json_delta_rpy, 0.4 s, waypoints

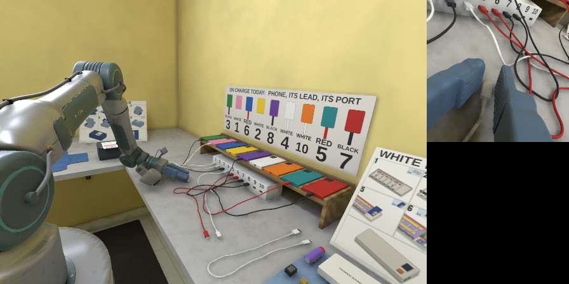R 345 523 26, 90 -30 -32, -27 -95 12, 17. Base. Camera 275 -291 426, 21 94 -28, 98 -21 4

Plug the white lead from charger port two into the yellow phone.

{"arm": {"position": {"x": -0.4, "y": 0.5, "z": -8.2}, "rotation": {"roll": -0.1, "pitch": 0.1, "yaw": -0.1}}}
